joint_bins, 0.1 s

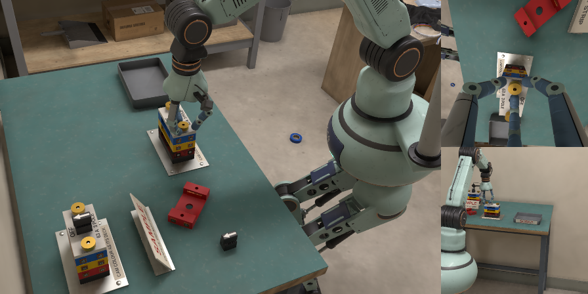R joints -23 25 84 -4 62 26, 489 204 116, 0 0 -100, 100 -3 0, 31, tips 0 -24 147, 20 11 146, -20 12 147. Torso joints 215. Camera 505 1014 796, -9 -73 -68, -100 5 9

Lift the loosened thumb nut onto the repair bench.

128 128 128 128 128 173 58 128 128 128 128 128 128 128 128 128 128
